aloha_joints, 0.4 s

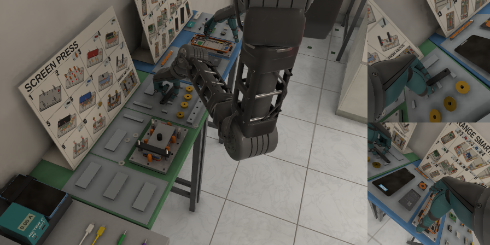R joints -67 -6 23 137 40 -39 -33, 158 -339 91, 0 0 -100, 100 0 0, 96, tips 15 -12 123, 21 106 124, 4 106 125, -13 107 122. L joints -4 11 -58 100 -23 -64 48, 303 -59 16, -4 1 -100, -96 29 4, 13, tips 15 -27 124, 15 -66 125, 7 -43 74, -10 -40 66. Torso joints 565. Base. Camera 83 781 801, 13 -67 -73, -98 -21 2
[-0.075, 0.186, -1.015, 1.750, -0.401, -1.116, 0.834, 0.13, 0.015, -0.027, 0.124, 0.015, -0.066, 0.125, 0.007, -0.043, 0.074, -0.010, -0.040, 0.066, -1.161, -0.105, 0.406, 2.382, 0.701, -0.684, -0.580, 1.00, 0.015, -0.012, 0.123, 0.021, 0.106, 0.124, 0.004, 0.106, 0.125, -0.013, 0.107, 0.122, 0.565, 0.000, 0.000, 0.000]

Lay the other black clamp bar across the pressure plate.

[-0.076, 0.186, -1.015, 1.747, -0.399, -1.116, 0.834, 0.05, 0.015, -0.034, 0.123, 0.016, -0.060, 0.125, 0.007, -0.044, 0.074, -0.010, -0.041, 0.066, -1.163, -0.105, 0.406, 2.383, 0.701, -0.683, -0.581, 1.00, 0.015, -0.012, 0.123, 0.021, 0.106, 0.124, 0.004, 0.106, 0.125, -0.013, 0.107, 0.122, 0.565, 0.000, 0.000, 0.000]
